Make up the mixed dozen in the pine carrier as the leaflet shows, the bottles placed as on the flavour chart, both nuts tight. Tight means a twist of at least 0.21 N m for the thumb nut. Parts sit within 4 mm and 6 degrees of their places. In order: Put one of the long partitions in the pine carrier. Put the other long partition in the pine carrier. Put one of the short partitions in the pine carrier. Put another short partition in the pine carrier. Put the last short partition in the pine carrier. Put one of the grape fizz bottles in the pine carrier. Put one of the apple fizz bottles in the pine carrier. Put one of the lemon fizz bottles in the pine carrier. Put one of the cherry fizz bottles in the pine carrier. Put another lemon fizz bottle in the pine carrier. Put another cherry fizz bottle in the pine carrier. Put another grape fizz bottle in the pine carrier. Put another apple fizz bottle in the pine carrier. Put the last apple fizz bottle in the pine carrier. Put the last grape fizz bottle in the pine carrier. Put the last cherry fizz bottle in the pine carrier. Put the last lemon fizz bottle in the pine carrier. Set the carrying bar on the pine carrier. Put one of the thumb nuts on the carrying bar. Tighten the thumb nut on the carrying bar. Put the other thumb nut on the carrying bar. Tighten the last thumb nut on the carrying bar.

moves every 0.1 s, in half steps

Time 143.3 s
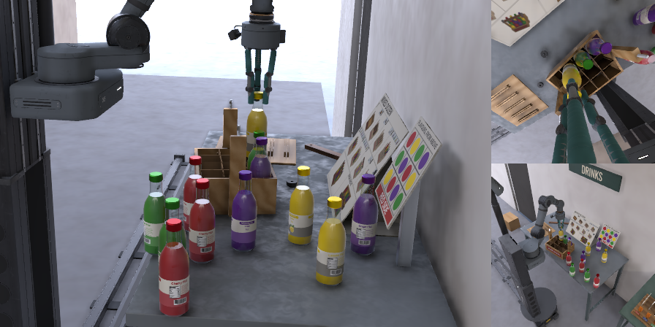C518 R511594694500600500508500400029e462489686

R499514501
R500518500
R500522500
R499530499
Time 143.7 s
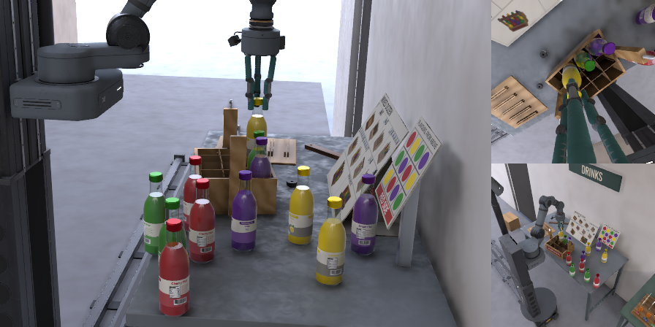C518 R511599694500600500508500400029e464491687

R499540499
R499546499
R499550499
R500546500
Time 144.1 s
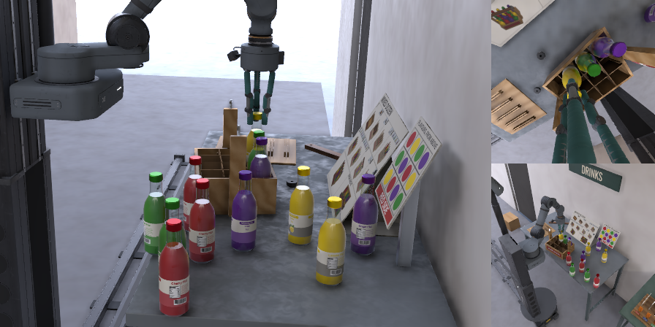C518 R511610694500600500508500400029e470494688

R499536501
R499526501
R499516499
R499508499
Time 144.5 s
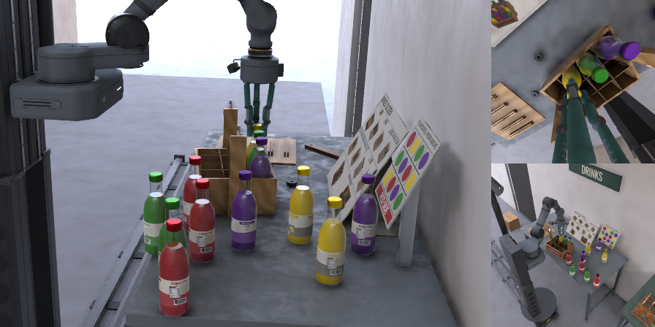C518 R511617694500600500508500400029e473498689

hold
hold
hold
R500498500
hold
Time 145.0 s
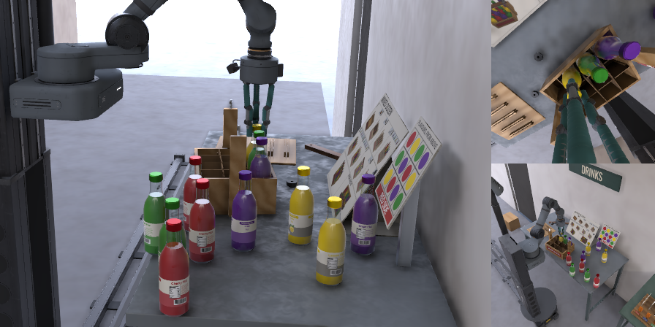C518 R511617694500600500508500400029e473498689

hold
R500498500
R500500500500500500521
hold
hold
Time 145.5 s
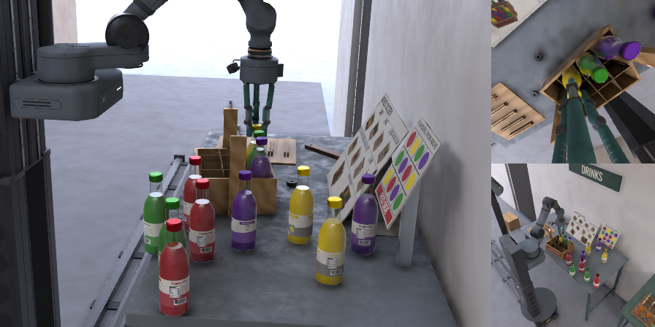C518 R511617694500600500508500400033e473498689

hold
hold
hold
R500492500
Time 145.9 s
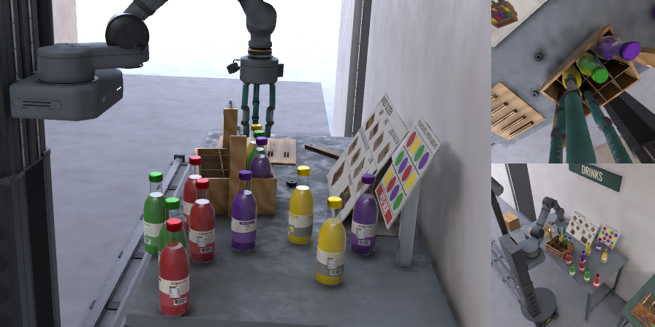C518 R511617694500600500508500400050e473498689

R500472500
R498450496
R495428485
R490424461
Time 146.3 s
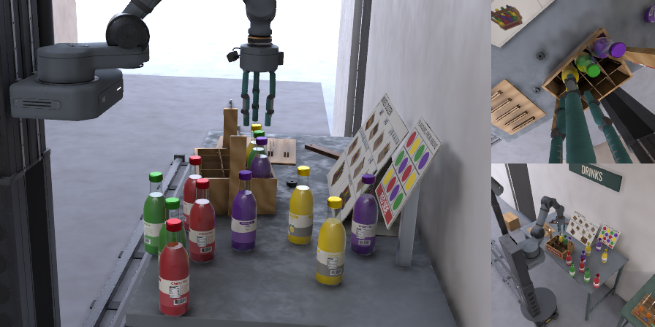C518 R511606692500600500508500400050e467493687

R481438424
R473458395
R470472383
R470478381
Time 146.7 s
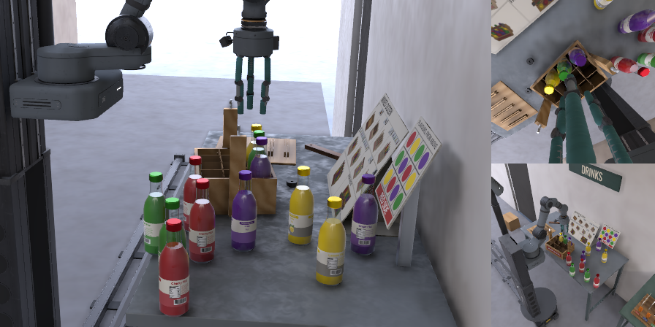C518 R506595672501600500508500400050e458486674

R469484379
R469488379
R469490379
R470492381
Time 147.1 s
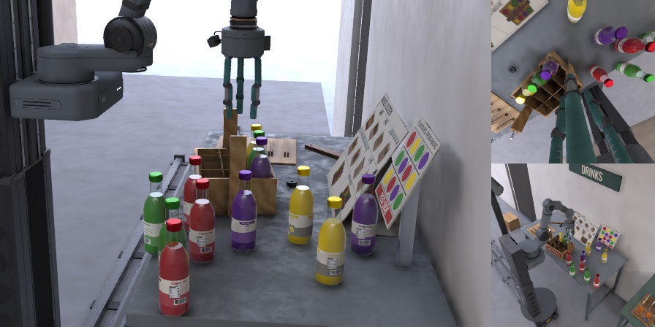C518 R499592645501600500508500400050e453484660

R470494381
R470496381
R469500382500500500500
R470500381
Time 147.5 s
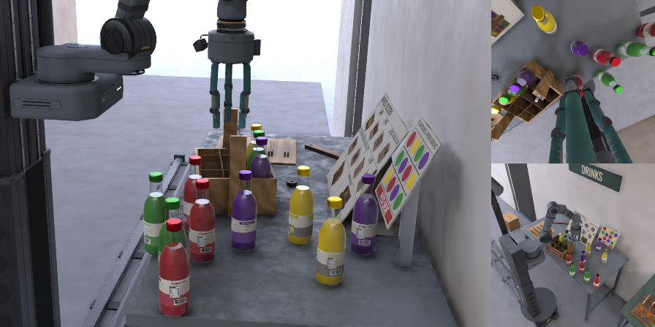C518 R492591619500600500508500400050e451484645

R470502381
R471504382
R471506382
R470508381
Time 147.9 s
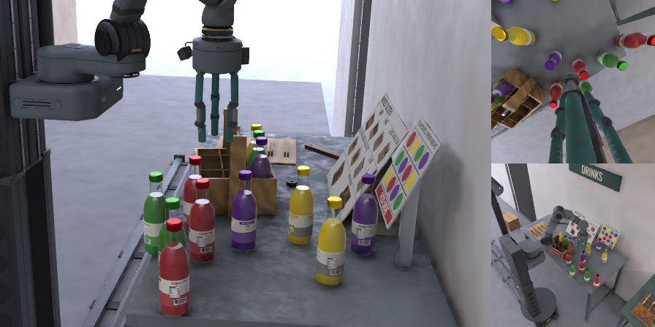C518 R485592593500600501508501400050e450487628

R470510381
R471510382
R471514382
R470518381
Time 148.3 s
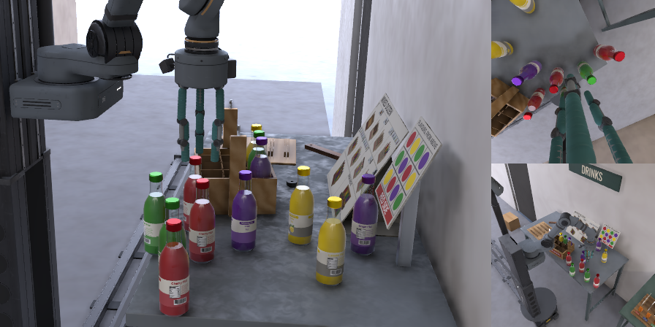C518 R479594569500600501508501400050e449493608

R470522381
R472526388
R475530396
R481532413
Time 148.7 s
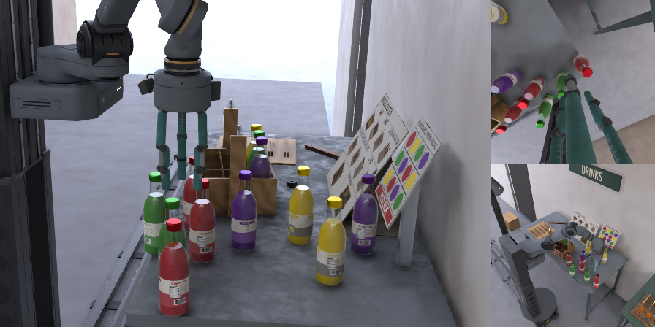C518 R471600541499600501508501400050e447504589

R486534437
R492532459
R498522482
R503510494
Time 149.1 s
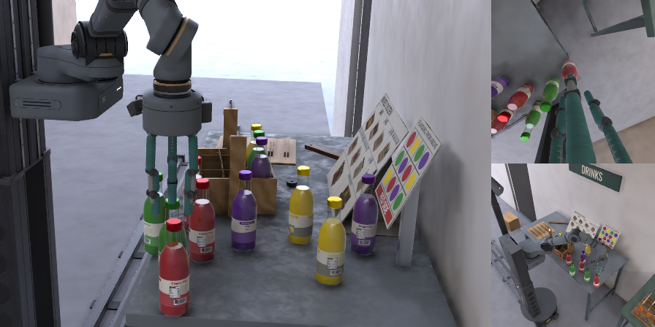C518 R469607531499600501508501400050e446512581

R501504499
hold
hold
hold
